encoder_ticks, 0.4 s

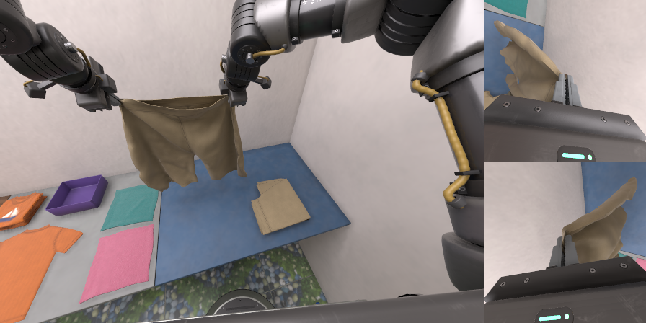R joints 127 2 -120 85 -51 -3 -106, 689 -7 583, 69 15 -71, -69 -15 -70, 3. L joints 140 39 -124 111 -68 -9 78, 617 336 621, 69 15 -71, 69 14 71, 3. Torso joints 939. Base. Camera 130 -6 836, 70 -5 -72, -7 -100 0
3499,2071,688,3013,1463,2013,845,3,3644,2490,640,3309,1269,1948,2940,3,939,0,0,2048

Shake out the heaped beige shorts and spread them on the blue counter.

3518,2097,697,3089,1440,1985,893,0,3654,2489,652,3348,1260,1950,2967,1,939,18,0,2065
